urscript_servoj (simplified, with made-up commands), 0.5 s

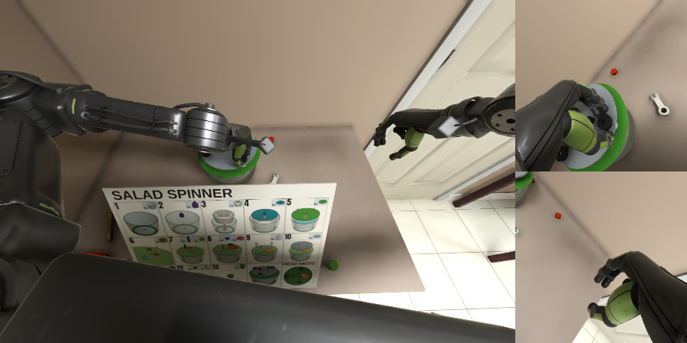R joints 97 74 -92 119 81 -59 22, 453 -268 197, -1 0 -100, 90 45 -1, 33, tips 15 23 124, 24 71 125, 7 70 125, -10 40 66, -21 39 60. L joints 92 43 -98 133 49 -81 88, 413 102 142, 1 0 -100, -99 12 -1, 31, tips 15 -24 124, 24 -69 126, 7 -70 125, -10 -40 66, -21 -39 59. Torso joints 404. Base. Head 9 56. Camera 93 9 561, 55 8 -83, 15 -99 0
right: servoj([1.6921, 1.2953, -1.6006, 2.0806, 1.4159, -1.0265, 0.3818])
right: rq_move(167)
right: set_thumb([0.015, 0.023, 0.124])
right: set_index([0.024, 0.071, 0.125])
right: set_middle([0.007, 0.070, 0.125])
right: set_ring([-0.010, 0.040, 0.066])
right: set_little([-0.021, 0.039, 0.060])
left: servoj([1.6023, 0.7543, -1.7092, 2.3139, 0.8475, -1.4077, 1.5274])
left: rq_move(173)
left: set_thumb([0.015, -0.024, 0.124])
left: set_index([0.024, -0.069, 0.126])
left: set_middle([0.007, -0.070, 0.125])
left: set_ring([-0.010, -0.040, 0.066])
left: set_little([-0.021, -0.039, 0.059])
set_torso([0.404])
set_base([0.000, 0.000, 0.0000])
set_head([0.1497, 0.9781])

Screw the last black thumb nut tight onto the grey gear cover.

right: set_thumb([0.015, 0.022, 0.124])
right: set_middle([0.007, 0.071, 0.125])
left: servoj([1.6046, 0.7538, -1.7098, 2.3130, 0.8518, -1.4069, 1.5235])
left: rq_move(239)
left: set_thumb([0.015, -0.030, 0.125])
left: set_index([0.024, -0.060, 0.126])
left: set_middle([0.007, -0.061, 0.125])
left: set_ring([-0.010, -0.041, 0.065])
set_base([0.000, 0.000, -0.0003])
